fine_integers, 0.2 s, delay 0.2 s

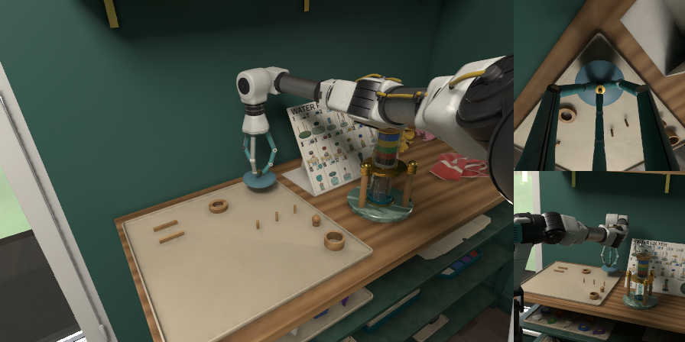R 465 -729 80, 0 0 -100, -85 52 0, 14, tips 0 -12 199, 12 7 199, -12 8 199. Base. Camera 225 164 575, 23 -85 -47, -97 -23 -6
46454,-72931,7976,15363,-27379,14,1435,0,-1166,19870,1249,726,19931,-1249,757,19924,0,0,0

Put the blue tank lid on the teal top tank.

39870,-70543,16595,15366,-27399,-18,33,0,-46,19470,-380,-229,19277,372,-211,19274,10,9,1
